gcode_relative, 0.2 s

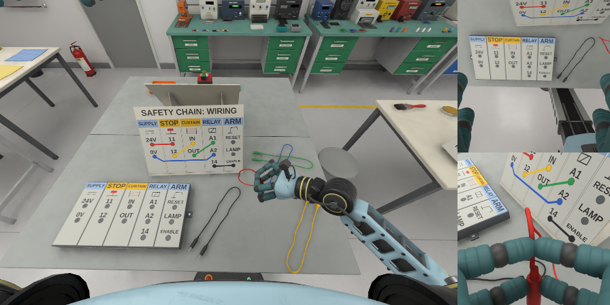R 388 -83 1055, 48 75 -47, 84 -54 0, 0, tips 19 -6 108, 19 6 108, -19 12 108, -19 -11 108. L 469 270 1468, 0 0 -100, 0 -100 0, 112, tips 19 66 131, 19 -66 131, -19 -66 131, -19 66 131. Base. Head 0 53. Camera 128 -1 1523, 60 0 -80, 0 -100 0

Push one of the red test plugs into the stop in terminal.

T1 G91 G1 X-10.7 Y38.2 Z-8.3 A7.5 B-5.5 C-9.4 S0.0
T2 G91 G1 X-0.3 Y0.3 Z0.0
